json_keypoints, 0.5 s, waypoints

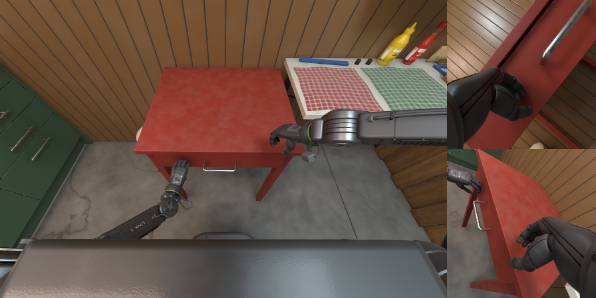R 410 -182 904, 0 0 -100, 77 63 0, 29, tips 13 18 105, 18 60 105, 3 61 106, -10 61 102, -23 62 92. L 444 168 687, 74 -1 -67, -64 27 -72, 21, tips 13 -22 105, 18 -57 106, 3 -55 105, -11 -57 102, -23 -59 92. Base. Head 0 57. Camera 121 0 1346, 54 0 -84, 0 -100 0
{"right": {"points": [410.2, -182.8, 1023.7, 391.3, -197.9, 903.7, 429.4, -166.7, 903.8], "thumb": [12.6, 18.3, 104.6], "index": [17.6, 59.6, 105.2], "middle": [3.0, 60.6, 105.6], "ring": [-10.3, 60.5, 102.4], "little": [-23.0, 61.9, 92.1]}, "left": {"points": [354.2, 169.0, 766.7, 430.2, 173.2, 671.7, 456.8, 162.2, 701.5], "thumb": [12.6, -22.1, 104.6], "index": [17.5, -57.0, 105.6], "middle": [3.4, -55.4, 104.6], "ring": [-10.6, -56.7, 102.1], "little": [-23.0, -59.3, 91.7]}, "base": [0.0, 0.0, 0.000], "head": [0.002, 0.999]}

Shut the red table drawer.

{"right": {"points": [410.3, -182.7, 1023.6, 391.6, -197.7, 903.6, 429.1, -167.0, 903.7], "thumb": [12.6, 18.1, 104.6], "index": [17.7, 59.5, 105.2], "ring": [-10.6, 60.1, 102.3], "little": [-23.0, 61.8, 92.1]}, "left": {"points": [362.1, 168.7, 767.0, 437.2, 173.4, 670.9, 465.6, 161.5, 702.8], "thumb": [12.7, -22.4, 104.9], "middle": [3.4, -61.3, 106.5], "ring": [-10.6, -57.1, 102.1], "little": [-22.9, -58.9, 91.7]}, "base": [-0.1, 0.0, 0.000], "head": [0.003, 1.000]}
